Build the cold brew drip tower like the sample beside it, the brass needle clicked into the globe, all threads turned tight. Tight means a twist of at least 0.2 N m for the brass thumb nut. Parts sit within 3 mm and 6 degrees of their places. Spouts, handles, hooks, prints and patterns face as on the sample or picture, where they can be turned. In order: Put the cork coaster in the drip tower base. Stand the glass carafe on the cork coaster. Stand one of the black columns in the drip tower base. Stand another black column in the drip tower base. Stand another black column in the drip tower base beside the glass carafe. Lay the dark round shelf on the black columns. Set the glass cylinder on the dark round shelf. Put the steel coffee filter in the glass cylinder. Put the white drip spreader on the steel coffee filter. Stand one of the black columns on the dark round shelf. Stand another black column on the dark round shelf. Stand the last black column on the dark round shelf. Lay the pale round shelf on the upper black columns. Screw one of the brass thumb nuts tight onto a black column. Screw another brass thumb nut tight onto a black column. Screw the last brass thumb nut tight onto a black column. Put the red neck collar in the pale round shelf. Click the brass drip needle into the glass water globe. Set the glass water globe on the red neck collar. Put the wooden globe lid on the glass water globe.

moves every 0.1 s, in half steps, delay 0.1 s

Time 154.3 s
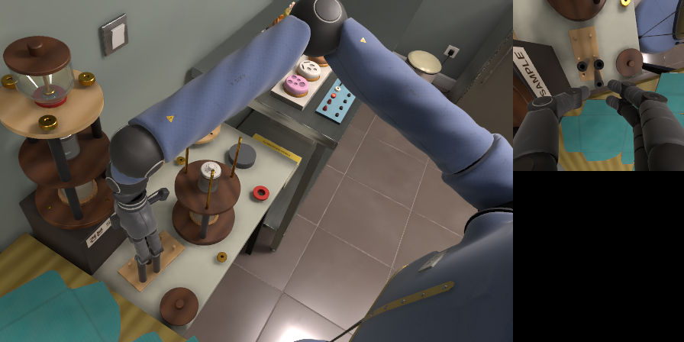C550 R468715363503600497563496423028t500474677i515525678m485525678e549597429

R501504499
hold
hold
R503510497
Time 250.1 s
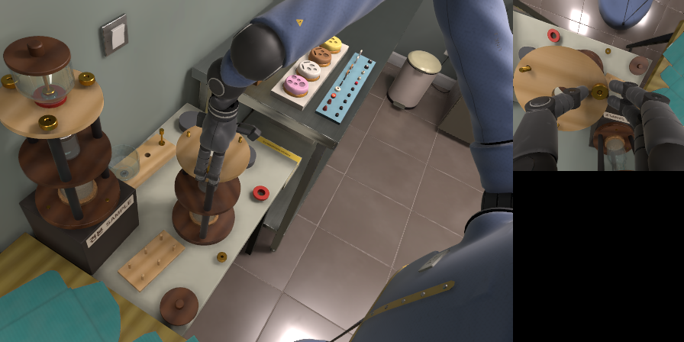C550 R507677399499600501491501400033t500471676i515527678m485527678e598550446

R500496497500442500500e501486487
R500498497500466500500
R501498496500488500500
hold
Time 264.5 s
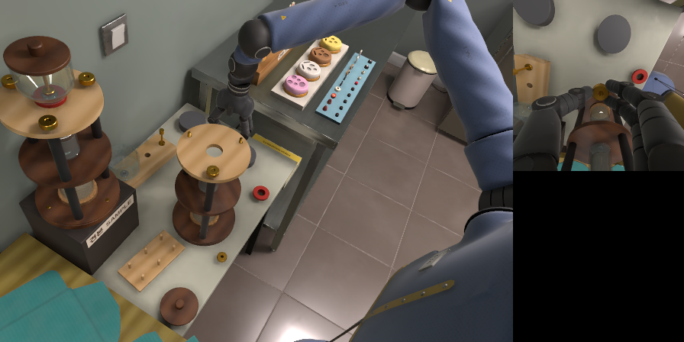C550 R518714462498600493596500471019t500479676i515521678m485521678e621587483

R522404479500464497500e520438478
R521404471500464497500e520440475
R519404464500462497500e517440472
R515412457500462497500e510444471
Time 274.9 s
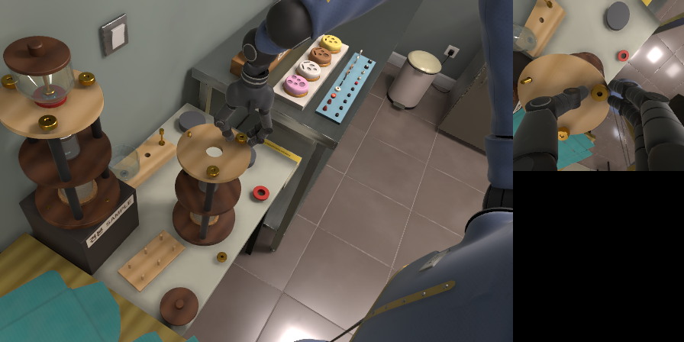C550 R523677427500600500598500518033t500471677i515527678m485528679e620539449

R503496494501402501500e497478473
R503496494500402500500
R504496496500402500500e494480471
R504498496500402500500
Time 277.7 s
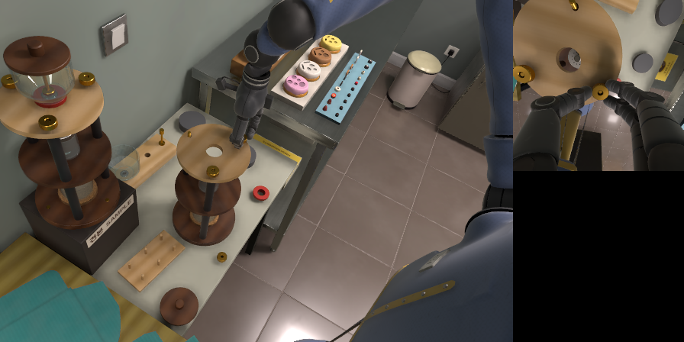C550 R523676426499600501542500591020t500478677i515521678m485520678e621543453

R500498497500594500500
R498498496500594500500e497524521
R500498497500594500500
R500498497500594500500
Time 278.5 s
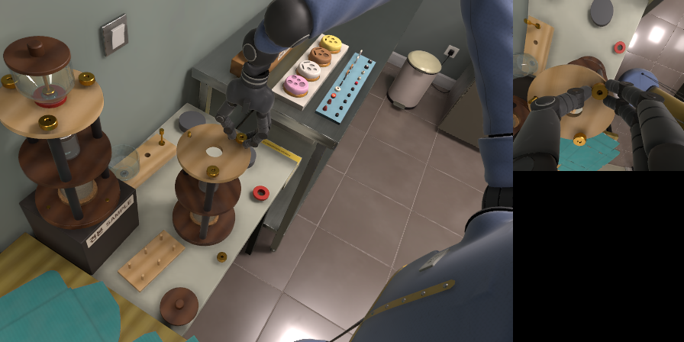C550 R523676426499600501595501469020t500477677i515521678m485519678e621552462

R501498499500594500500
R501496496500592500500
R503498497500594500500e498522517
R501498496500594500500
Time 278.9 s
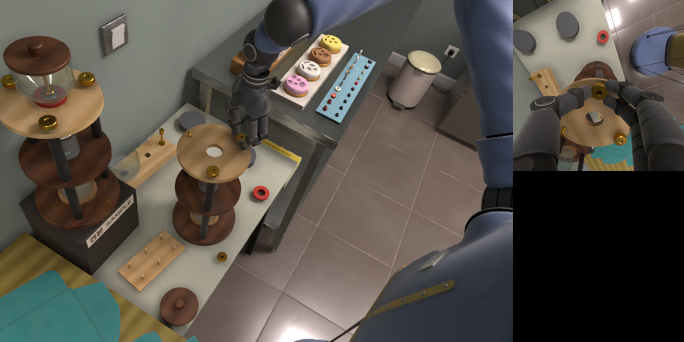C550 R523676427499600501550501414020t500477677i515520678m485519678e621557466

R501498496500594500500e498522514
R503498497500594500500
R503496497500594500500
R501498496499594499500e498522514
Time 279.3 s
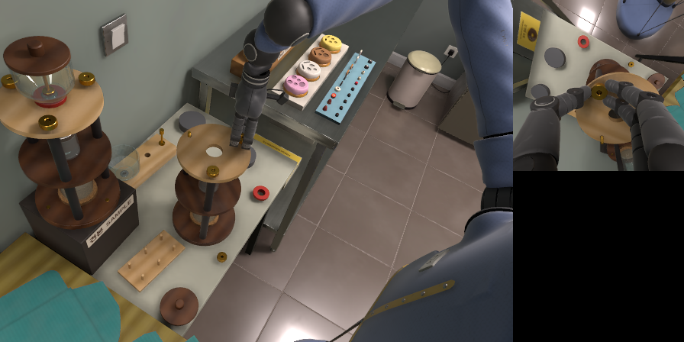C550 R523676427499600501480501402021t500477677i515520678m485519678e621561468

R501498496499594499500
R503498494500592500500e499520513
R503498494500592500500
R503496494500594500500e499520513
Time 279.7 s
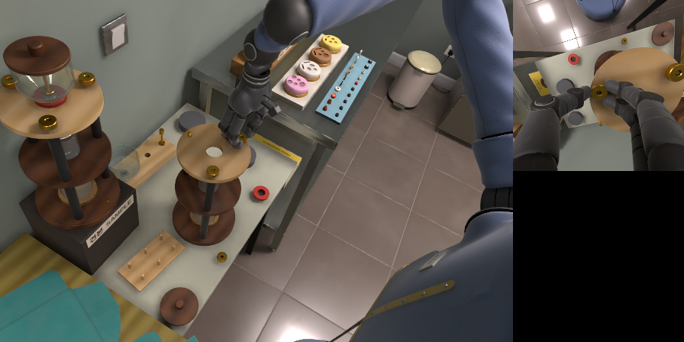C550 R523676427500600500420500440021t500477677i515520678m485519678e620565471

R501498496500594500500
R501498496500594500500e498520511
R501498496500594500500
R500498494500584500500e500500500
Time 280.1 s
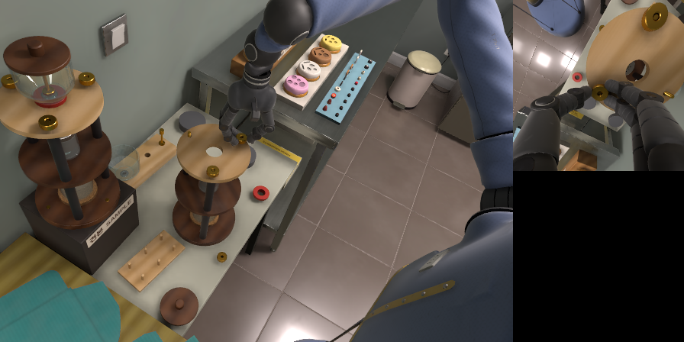C550 R524676426500600500400500508020t500478677i515520678m485521678e620569473

R501498496500566500500e505470483
R501496496500542500500e505468483
hold
R501498499500504500500
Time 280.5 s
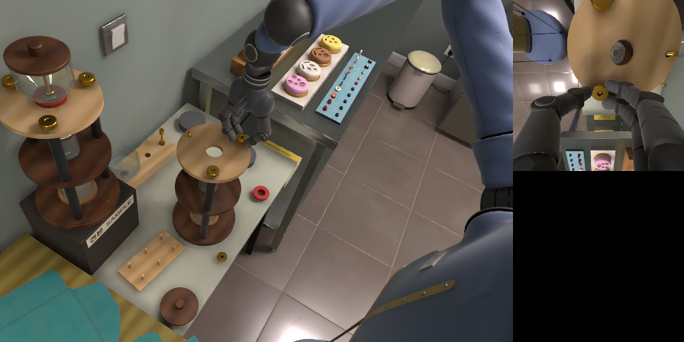C550 R524676426500600500417500556020t500478677i515520678m485521678e620565471

hold
hold
R500498497501498501500t500501500i500499500m500498500
R500498497501496501500t500499500i500501500m500501500
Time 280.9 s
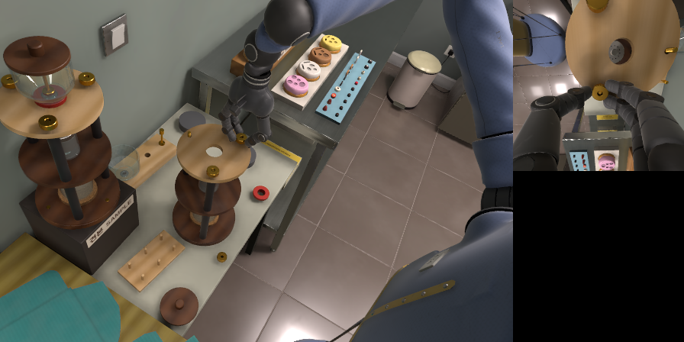C550 R524676426500600500418500557020t500478676i515520678m485521678e620565471

R500498497500494500500t500498500i500502500m500502500
R500498497500494500500t500497500i500503500m500503500
R500498497500482500500t500496500i500504500m500504500
R503496497501462499500t500496500i500505500m500505500e501494496
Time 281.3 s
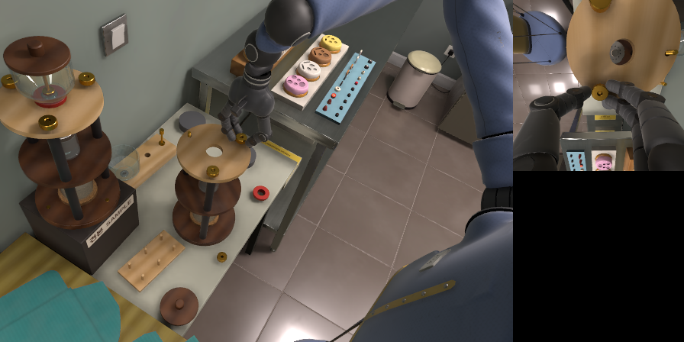C550 R524676426499600500416499554024t500476677i515522678m485523679e620565471

R503496497501438499500t500497500
R500496497500418500500e504486493
R500498500500410500500
R501498499500408500500e504484490
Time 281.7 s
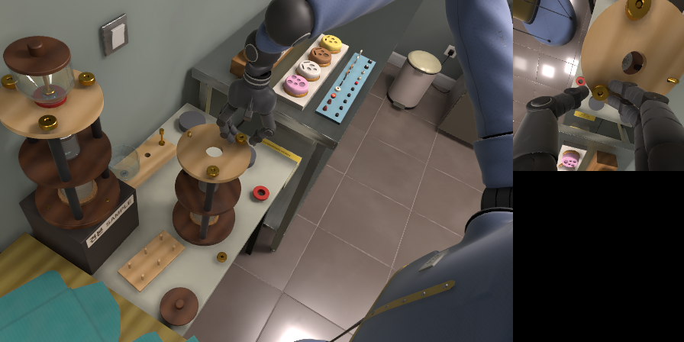C550 R524676426500600500401500512033t500472677i515527678m485527679e621562469

R501498499500406500500
R500496500501406501500e504484490
R499496499501406501500
R500498500500406500500e501482487
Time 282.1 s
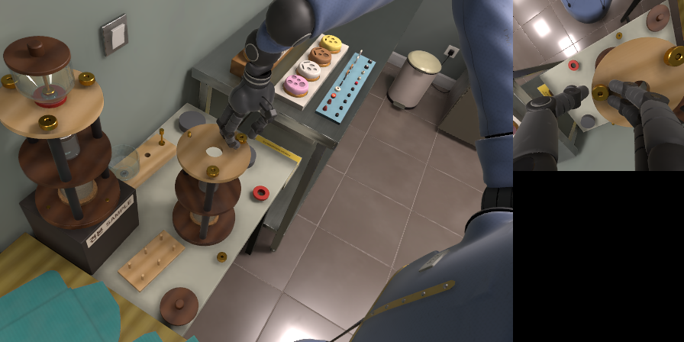C550 R524676427499600500418500443033t500472677i515527678m485528679e622558466

R499498499500406500500
R499496499501406499500
R498498496501406499500e496482483
R497498497500406500500
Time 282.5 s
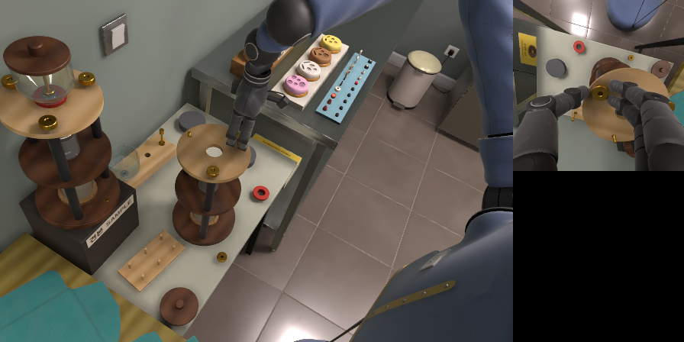C550 R524676427500600500486500401033t500472677i515527678m485528679e621552462

R497496497501406501500e502482486
R500498497501406501500
R500496494500406500500e498480482
R498496496500408500500
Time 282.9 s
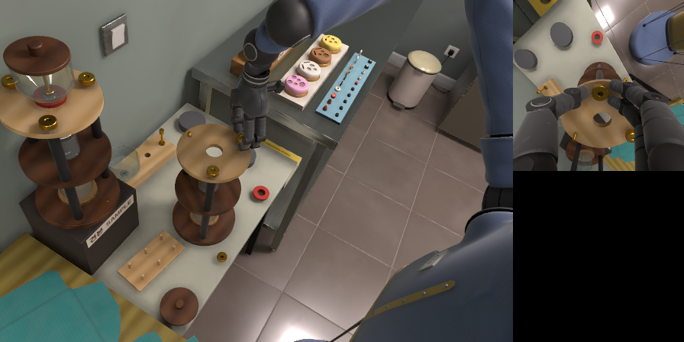C550 R523677427499600501555501417033t500472677i515527678m485528679e621547458

R498496496500406500500e498480479
R500498497500406500500
R500496494501406501500e498480479
R500498494500406500500
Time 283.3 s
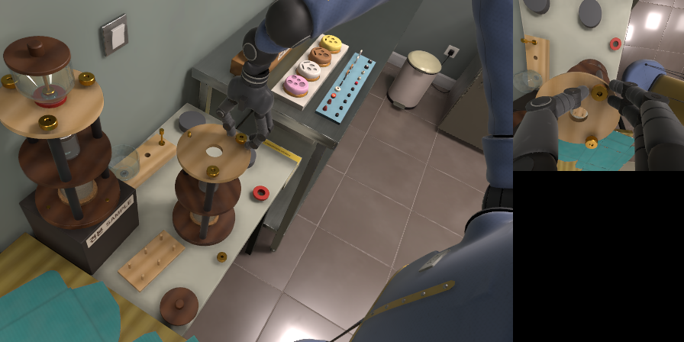C550 R523676427500600500594500466033t500472677i515527678m485528679e621544454

R500498494500406500500e496482478
R501498496500406500500
R501496496501406501500
R501496496501406501500e497478476
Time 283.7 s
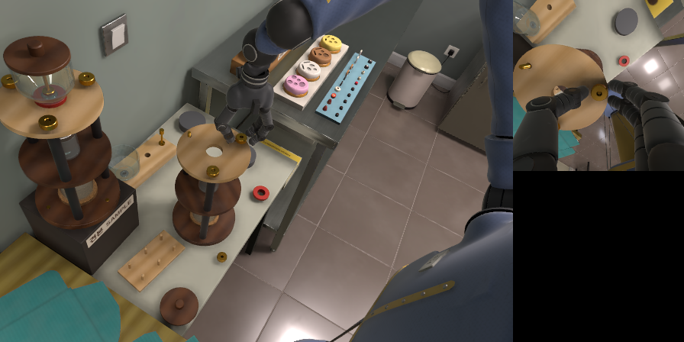C550 R523677427500600500593500537033t500472677i515527678m485528679e620539448

R504498496500404500500
R503498494500402500500e494480473
R501498496500400500500
R501496496500400500500
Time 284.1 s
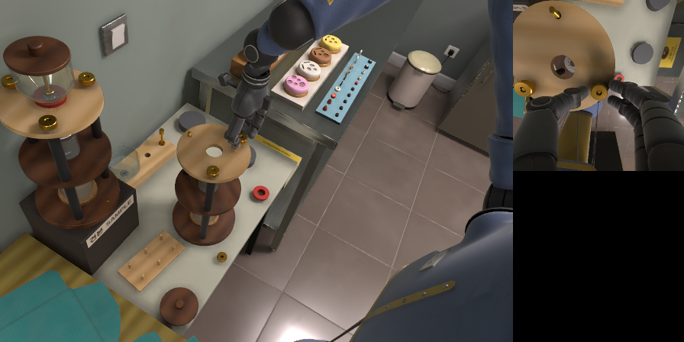C550 R523676426499600501543500590033t500472677i515527678m485528679e620533442

R503496497500402500500e493480469
R501498499500414500500e495490485
R500498497500430500500e501516520
R501498499500454500500e505524534
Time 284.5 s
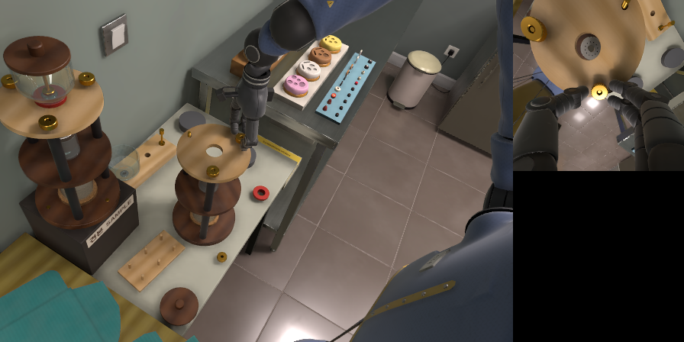C550 R523676426500600500472500596033t500472677i515527678m485528679e619529436

R503498500500480500500
hold
hold
hold
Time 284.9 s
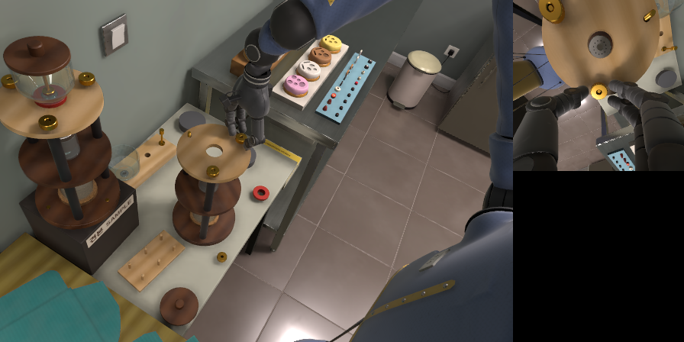C550 R524676426499600500452500588033t500472677i515527678m485528679e620532440

hold
R500498497500502500500t500505500i500495500m500494500e498512514
R498498496500504500500i500494500e500520524
R498498496501506501500t500505500i500494500m500494500e498522526
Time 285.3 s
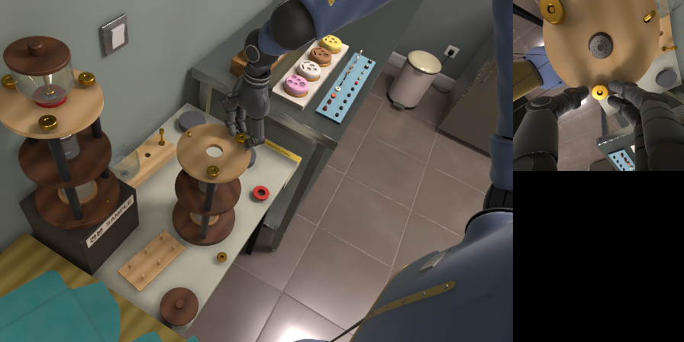C550 R524676426500600500453500588028t500474677i515525678m485525679e620533442

Rt500505500i500494500m500493500e500520524
R501498496500504500500t500501500i500494500m500494500e500520524
R501498496500508500500i500499499m500497499e499524528
R501498496500526500500t500504498i500497498m500497498e499532537
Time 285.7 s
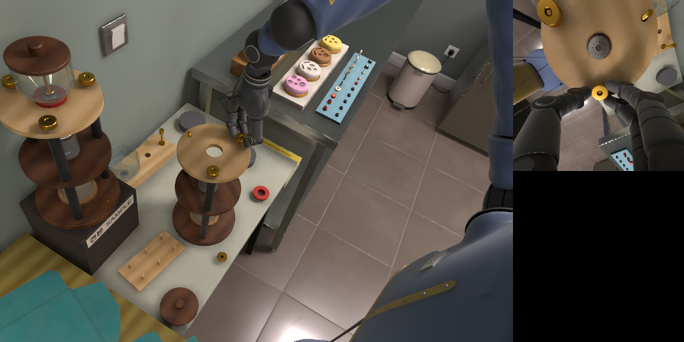C550 R523676426499600500457499590021t500477677i515520679m485520679e621537447

R500498494500548500500
R500498494500570500500
R500498494500586500500
R498498496500592500500
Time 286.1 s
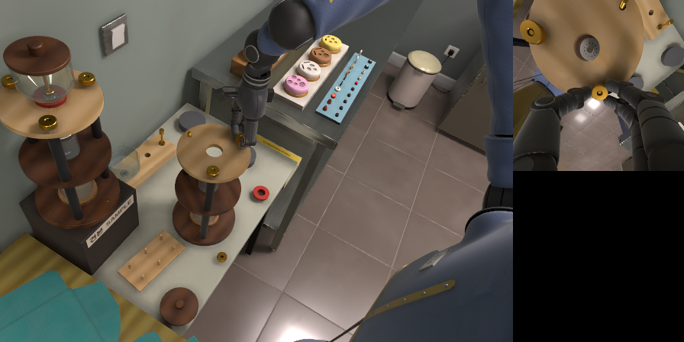C550 R523676426499600501490499599020t500478676i515521678m485520678e621541452

R498496496500594500500m500496499e495524520
R498498496500594500500
R500498494500594500500
R500496497500594500500e498524520
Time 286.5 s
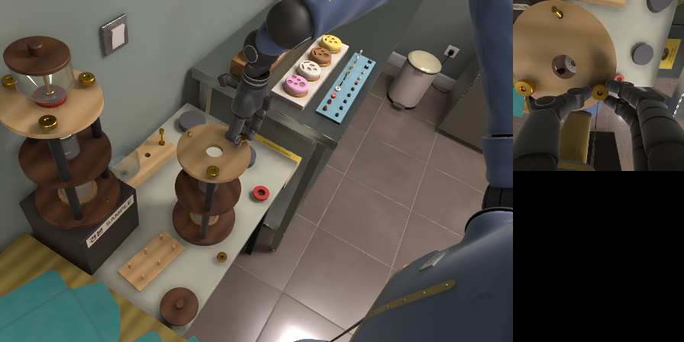C550 R523677426499600501565500576020t500478676i515521678m485520678e621548458

R500498497500594500500
R498498496500594500500
R498498496500594500500e497524519
R499496499500594500500
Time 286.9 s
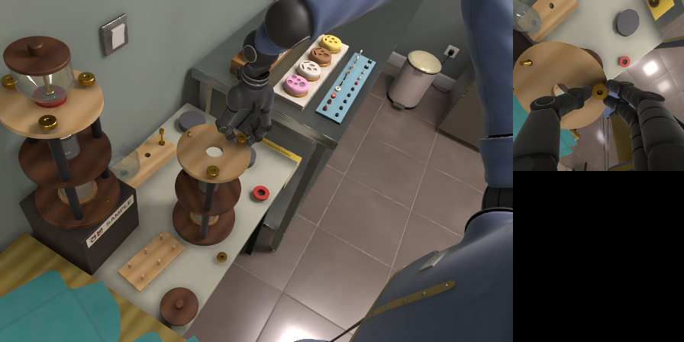C550 R523677426499600501599501513020t500478676i515521678m485519678e620553462

R500496497500594500500e500524518
R500498497500594500500
R500498497500594500500e498522517
R501498499500592500500e499516513
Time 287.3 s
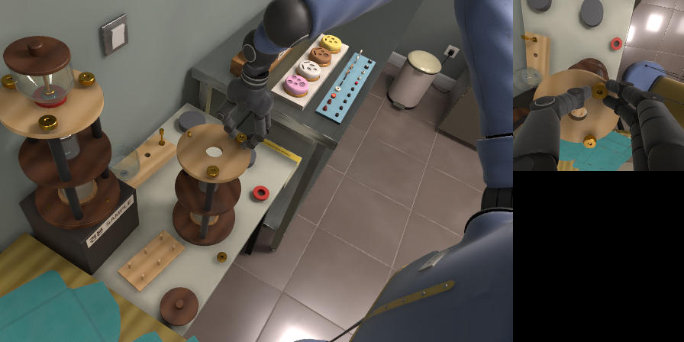C550 R523677426499600501583501444020t500478676i515521678m485519678e620557465

R501498499500588500500e500506506
R501498499500586500500
R503498497500590500500e499518513
R503498497500592500500t500504499m500499499
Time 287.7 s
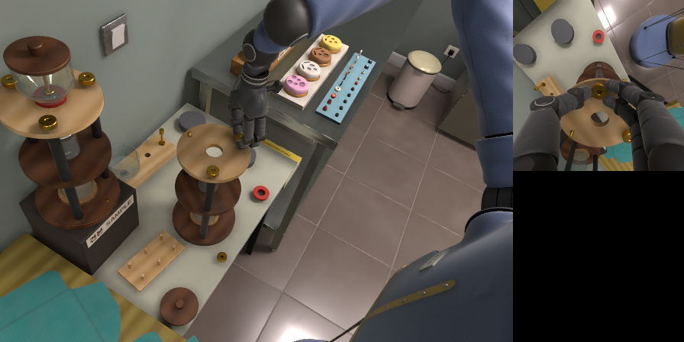C550 R523677427499600501537501407020t500477676i515520678m485518678e620559466

R503498497500594500500
R503498497500594500500e499522516
R501498496500594500500
R503498494500594500500e499520513
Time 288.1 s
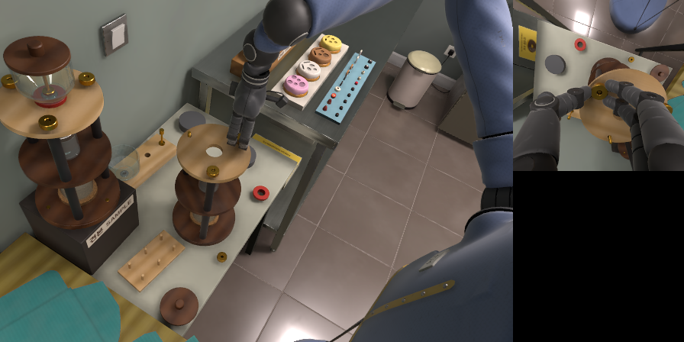C550 R523677427499600501458500409020t500477677i515520678m485519678e620564470

R503498494500594500500
R503498494500594500500e499522513
R501498496500592500500
R503498494500592500500e499520513
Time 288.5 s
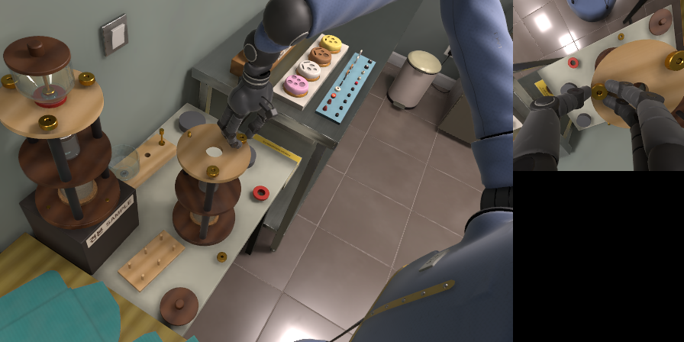C550 R523677427499600501408500461020t500477677i515520678m485519678e620568472

R503498494500594500500
R501498493500594500500e498520511
R500498494499586501500e502506504
R500498494500570500500e505478488
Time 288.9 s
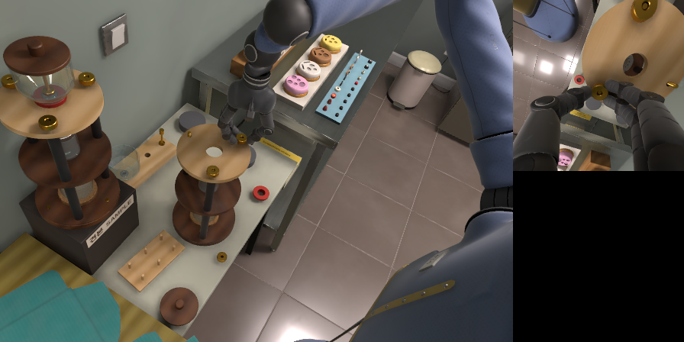C550 R524677426500600501403499523020t500478677i515520678m485519678e619570474

R500498494500548500500e505468483
R500496494500522500500
hold
R500498497
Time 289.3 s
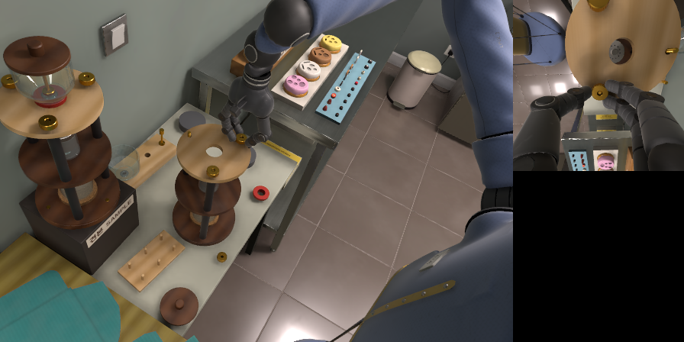C550 R524677426500600501418499557020t500478676i515520678m485520678e620565471

hold
Rt500502500i500498500m500498500
R500498497500498500500t500501500i500499500m500499500
R500498497500496500500t500499500i500501500m500501500
